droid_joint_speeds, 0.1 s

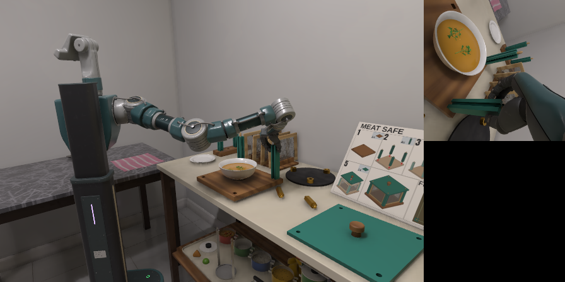R joints 112 135 -68 50 99 -104 -123, -61 -742 160, 25 -40 -88, 84 54 0, 25, tips 13 27 125, 24 66 125, 6 66 126, -10 43 56, -22 42 51. Torso joints 643. Base. Camera -1123 -421 476, 97 -6 -24, -7 -100 -5

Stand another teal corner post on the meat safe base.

[-0.15, -0.05, 0.17, 0.00, 0.05, -0.08, 0.10, 0.69, 0.005, -0.026, 0.000, 0.000, 0.025, 0.000, 0.000, 0.025, 0.001, 0.000, 0.000, 0.000, 0.000, 0.000, 0.000, 0.000, 0.000, 0.000, 0.00]
